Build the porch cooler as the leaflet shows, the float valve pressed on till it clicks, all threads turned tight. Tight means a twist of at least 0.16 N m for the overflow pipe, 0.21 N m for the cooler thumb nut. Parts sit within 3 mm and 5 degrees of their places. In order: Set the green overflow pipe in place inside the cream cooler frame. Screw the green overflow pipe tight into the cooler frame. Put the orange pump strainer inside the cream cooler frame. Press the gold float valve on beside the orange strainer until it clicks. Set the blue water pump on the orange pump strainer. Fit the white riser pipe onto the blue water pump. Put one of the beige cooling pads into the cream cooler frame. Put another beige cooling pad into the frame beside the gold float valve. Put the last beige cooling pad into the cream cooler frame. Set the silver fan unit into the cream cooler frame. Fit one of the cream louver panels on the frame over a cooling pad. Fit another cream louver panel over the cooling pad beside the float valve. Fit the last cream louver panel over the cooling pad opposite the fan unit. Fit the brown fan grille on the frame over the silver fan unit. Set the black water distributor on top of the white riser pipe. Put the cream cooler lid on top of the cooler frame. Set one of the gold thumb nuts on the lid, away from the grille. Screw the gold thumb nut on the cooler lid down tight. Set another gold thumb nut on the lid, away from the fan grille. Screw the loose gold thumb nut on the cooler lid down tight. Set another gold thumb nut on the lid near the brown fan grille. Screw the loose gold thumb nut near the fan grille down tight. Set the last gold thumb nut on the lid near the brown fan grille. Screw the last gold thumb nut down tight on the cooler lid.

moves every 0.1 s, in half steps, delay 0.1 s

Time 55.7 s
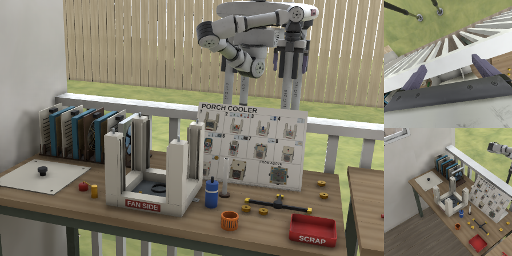C517 R606575706500600500591500458110e519540713

hold
R500494500
R500480500e500482500
R500464500e500464500
R500456500e500454500
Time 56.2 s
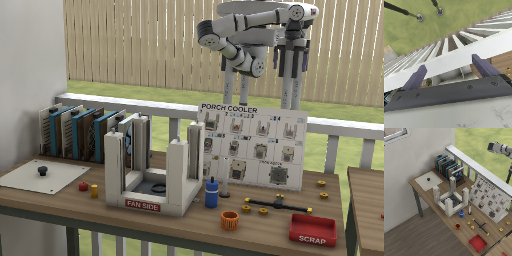C517 R606574705500600501591500458110e519539714

R500462500e498458499
R500474500e500470500
hold
hold
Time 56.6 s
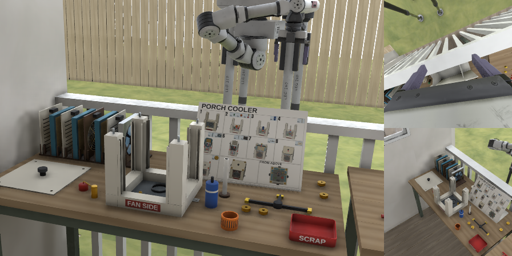C517 R606566706500600500591500458110e519531713

hold
hold
hold
B502498501
B506493503
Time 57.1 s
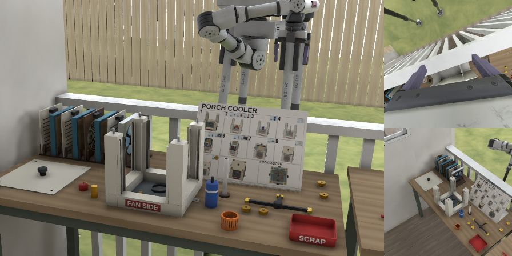C517 R606566706500600500591500458110e519531714

B511486505
B516480508
B521474510
B526469512
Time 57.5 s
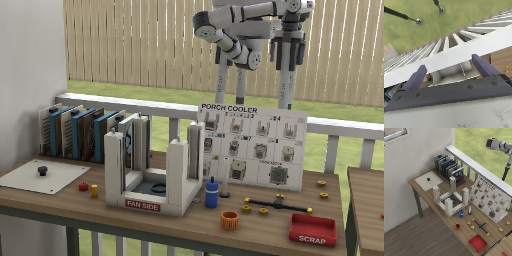C517 R602566704500600500591500459110e514531711

B529465514
B532462515
B534459516
B536457517
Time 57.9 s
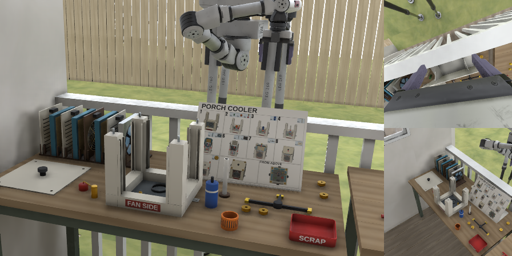C517 R587566699500600500593500463110e502531703

B536456517
B536457517
B535458517
B534460516
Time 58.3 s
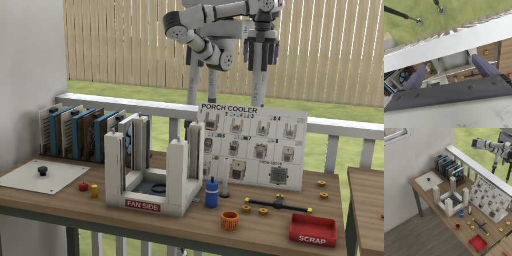C517 R571566692500600500595500468110e485531693

B531462515
B528466513
B524471512
B520476509
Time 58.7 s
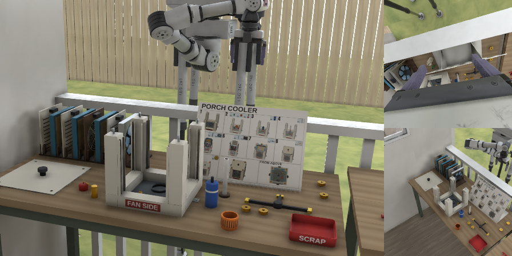C517 R558566686500600500596500472110e471531682

B515482507
B510488505
hold
hold
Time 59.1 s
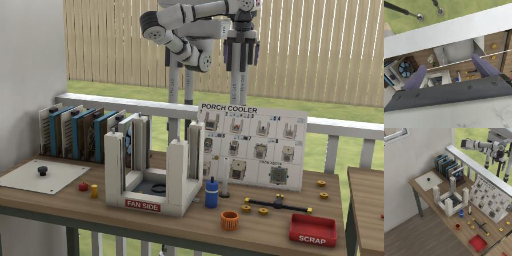C517 R552566683500600500596500473110e465531677

hold
hold
hold
hold
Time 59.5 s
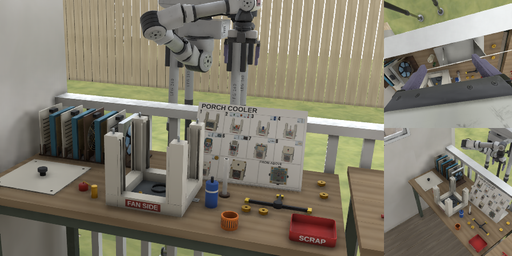C517 R552566683500600500596500473110e465531677

hold
R493494497500506500500
R484490491500512500500
R470506480500524500500
R454528471500538500460
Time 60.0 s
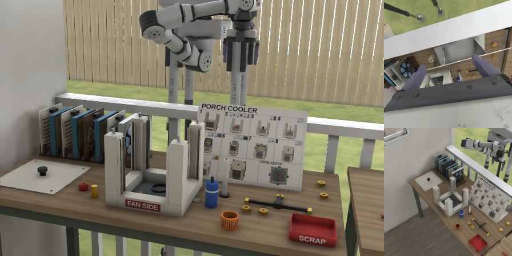C517 R551565682500600500595500470110e463530678

R433550459500554500460
R419560451500564500460
R411568445500572500500
R408570441500576500500
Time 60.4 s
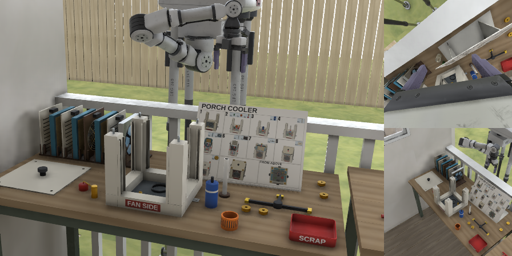C517 R538573675500600501579500439110e450535686

R406572440500576500460
R406570440500576500460
R407570443500576500471
R411568445499574502500
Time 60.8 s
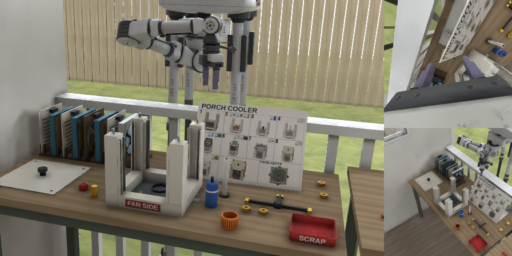C517 R519588662501600501536501407070e437541700

R420564449499566502500
R429564453497556501500
R444578464498546499500
R458598472500536500500
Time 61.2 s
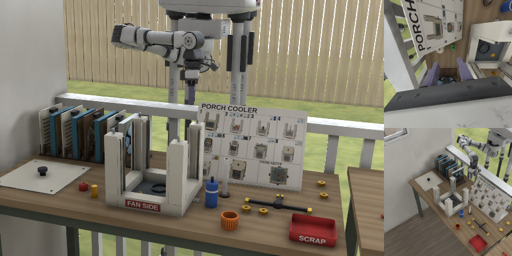C517 R502602652501600501489501401043e431546708

R477616483500520500500
R493626492
R500628500
R502622501
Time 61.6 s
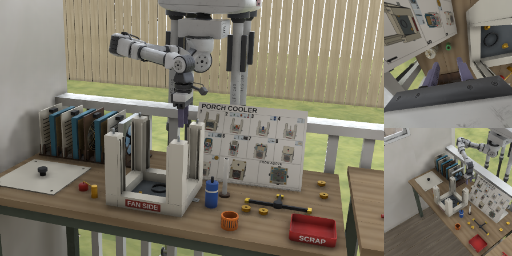C517 R496621648501600501473501404043e428555708

R502604501
R502582501
R500552500
R500526500
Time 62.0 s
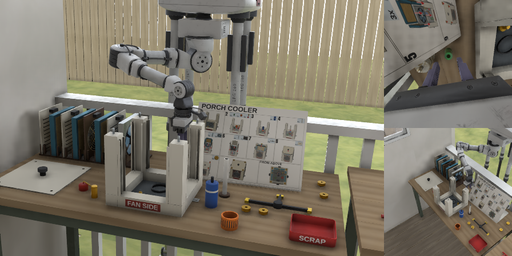C517 R496647648500600501473501404043e429566705

R500510500
R500506500
hold
hold
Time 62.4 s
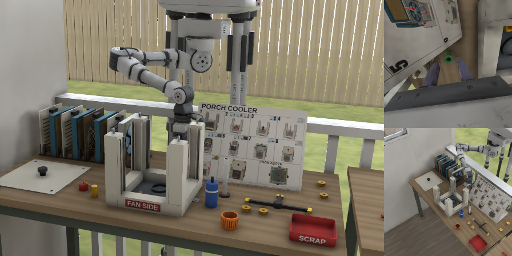C517 R496651648500600501473501404043e429568704

hold
R500520500
R498540499500502500500
R498552499
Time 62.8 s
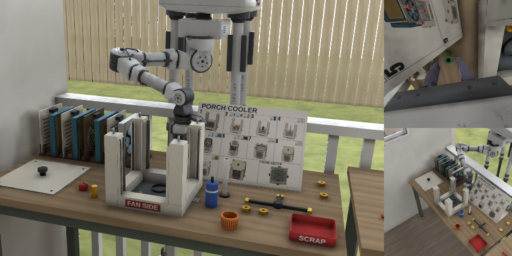C517 R496654648500600501473501404043e429569704

R498548499
R500534500
R500518500500500500477
R500508500
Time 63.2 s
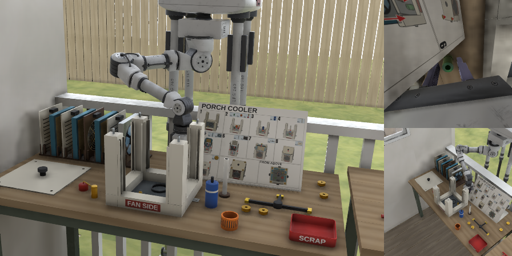C517 R496662648500600501472501404043e429574703

R500504500
R500502500
hold
hold
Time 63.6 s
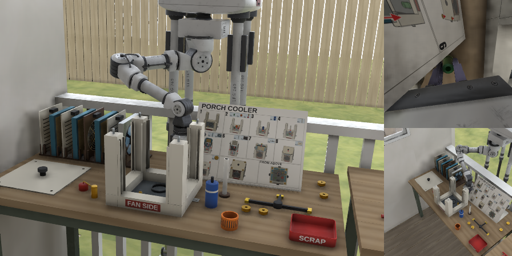C517 R496663648500600501472501404025e429575703

hold
R500500500500500500495
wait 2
R498472499500498500500
R498440495500496500500
R490406483500486500500
R480390467500474500500
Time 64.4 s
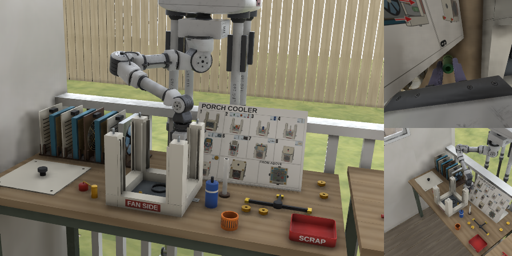C517 R496659648500600501473501404024e429571704

R464392442500456500500
R454408420500442500500e509464489
R446432401500428500500e512488477
R439452392497418501500
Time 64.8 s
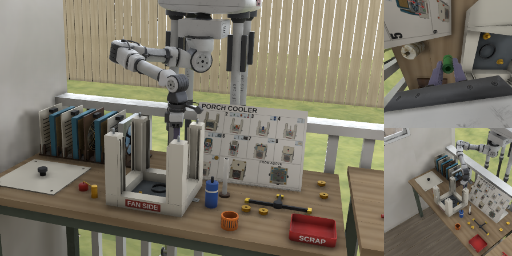C517 R489636637501600501502501400024e430560704

R435466386497412501500
R434474383497412501500
R436486388497414501500
R441502397497420501500
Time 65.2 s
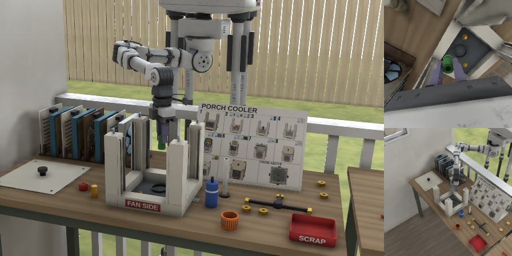C517 R478628617501600501551500414024e435561695

R447524408497430501500
R454548420499440502500
R464578438498452504500
R473600453497464503500
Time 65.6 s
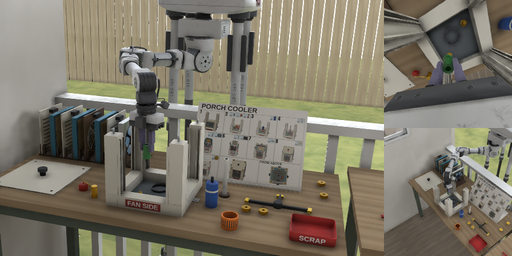C517 R466631596502600501590499456024e443566683

R484604471497478501500
R492590488
R497560497
R498532499499500502500
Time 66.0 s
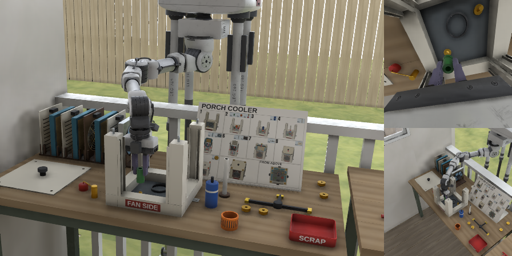C517 R463648589501600501596499472024e449577678

R500514500
R502510501
hold
hold
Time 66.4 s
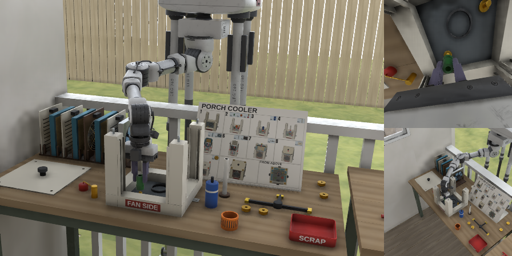C517 R462655589500600500596500472024e449579677

hold
R499508502
R501516503
R501522503
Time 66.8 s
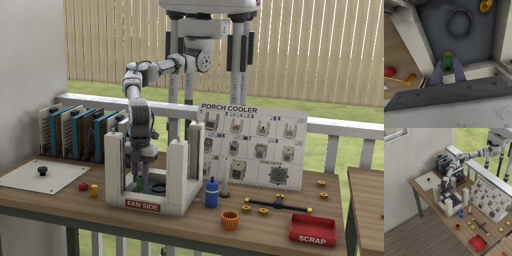C517 R462656589500600500596500472024e449579677

R500518500
R500516500
R500514500
R500510500
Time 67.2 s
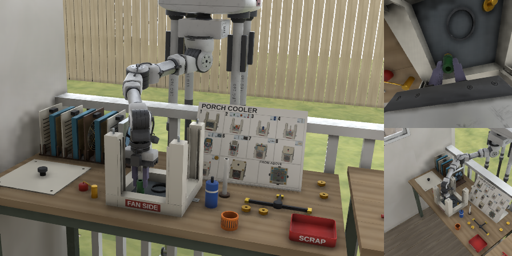C517 R462659589500600500596500472024e450581677

hold
hold
R500508500502538501500
R500506500502578501500
R500506500500600500500
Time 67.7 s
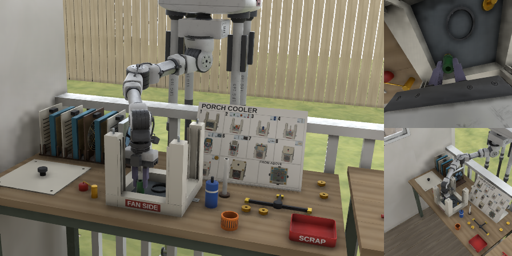C517 R462659589500600501593500464024e450582677

R499504502500602500500
R499504502501602498500
R499502502501602498500
R499502502503602499500
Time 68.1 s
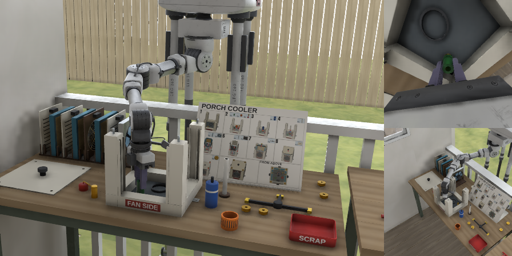C517 R463660589500600500556501417024e450581677

R499500502503600499500
R498500504500582500500
R498500504500560500510
R498500504501536498507
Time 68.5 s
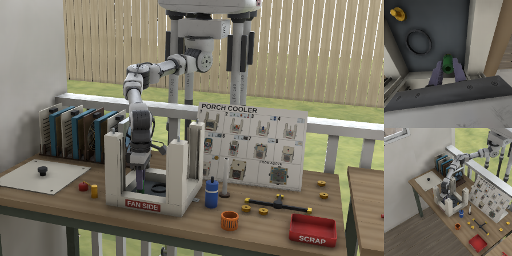C517 R463660589500600501490500400024e450581677

R498500504501512498500
R498500504500466500500
R500500500500420500500
R500500500500396500500
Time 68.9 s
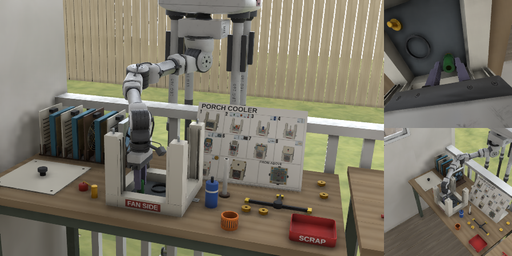C517 R462660589500600501472501404034e450581677

R500500500500392500500
R500500500500392500500
R500500500500392500500
R500500500500392500500
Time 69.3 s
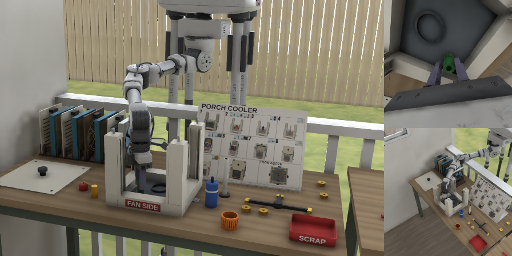C517 R462660590500600501550501413031e450581677

R500500500498396499500
R500500500498414499500
R500500500500438500488
R500500500499464502500
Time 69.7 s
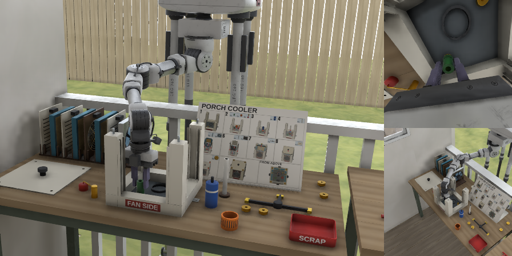C517 R462660589500600501594500466031e450581677

R500500500500490500500
R500500500500538500500
R500500500500580500500
R500500500500604500500
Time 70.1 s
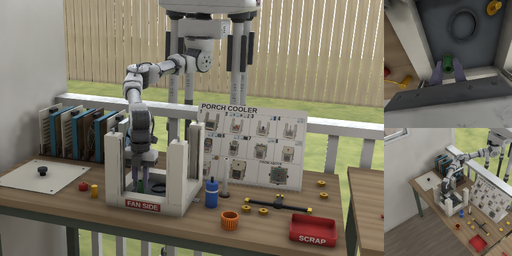C517 R462660589500600501596500472024e450581677

R500502500500608500494
R500502500502608501500
R499502502502608501500
R497502501500608500500
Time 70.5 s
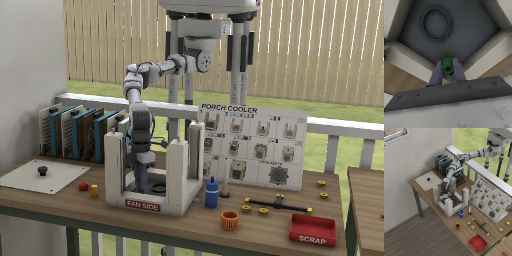C517 R463660589500600501552501415024e450581677

R497500501501606498500e498508504
R497500503501586498500
R498500504500562500510
R498500504502536501507
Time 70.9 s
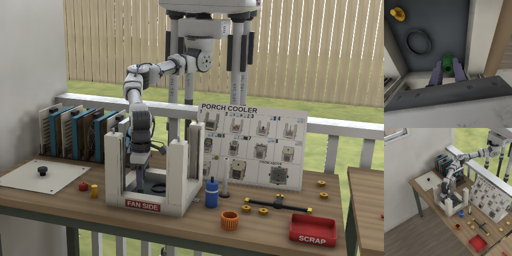C517 R463660589500600500485500401024e450582677

R498500504503512499500
R498500504501464498500
R498500504500420500500
R500500500500396500500
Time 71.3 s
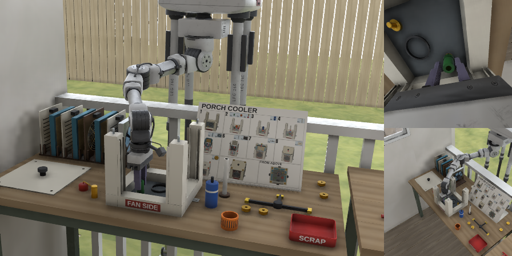C517 R462660589500600501471501404034e450582677

R501500498500392500500
R501500498500392500500
R500500500498392499500
R500500500498392499500
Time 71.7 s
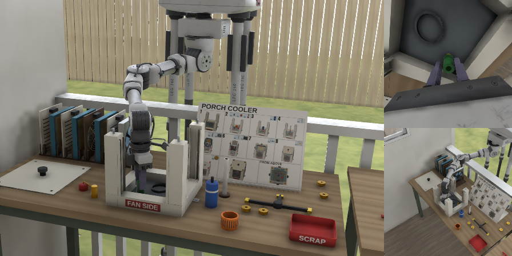C517 R462660589500600501541501409031e450582677

R500500500500396500500
R500500500500414500500
R500500500500438500488
R499500502500464500500
